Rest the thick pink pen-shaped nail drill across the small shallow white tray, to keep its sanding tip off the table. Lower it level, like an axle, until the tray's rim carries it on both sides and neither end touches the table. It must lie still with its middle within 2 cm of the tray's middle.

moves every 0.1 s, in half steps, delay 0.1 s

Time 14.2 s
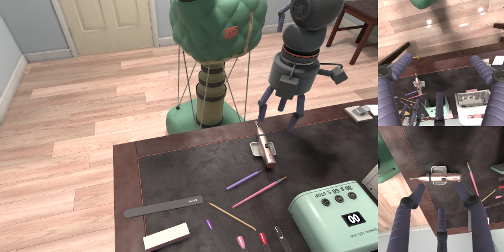C544 R549595353500600500554500416062e509493420 L576577416500600500587500549102e592465486

hold
hold
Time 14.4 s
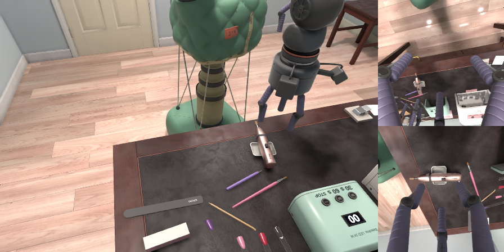C544 R549595353500600500554500416062e509493420 L576577416500600500587500549102e592465486

done
